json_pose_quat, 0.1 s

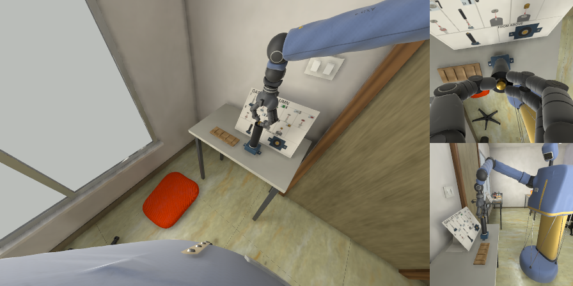R 781 -35 221, 0 -1 -100, -57 -82 1, 16, tips 0 -20 159, 15 18 160, -15 18 160. Base. Camera 133 20 722, 64 20 -74, 30 -95 0
{"arm": {"position": [0.781, -0.035, 0.221], "rotation": [0.005, 0.954, -0.301, 0.000], "gripper": 0.016, "thumb": [0.000, -0.020, 0.159], "index": [0.015, 0.018, 0.160], "middle": [-0.015, 0.018, 0.160]}, "base": [0.000, 0.000, 0.000]}

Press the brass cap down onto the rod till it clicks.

{"arm": {"position": [0.781, -0.034, 0.221], "gripper": 0.008, "thumb": [0.000, -0.016, 0.159], "index": [0.015, 0.013, 0.160], "middle": [-0.015, 0.013, 0.160]}}
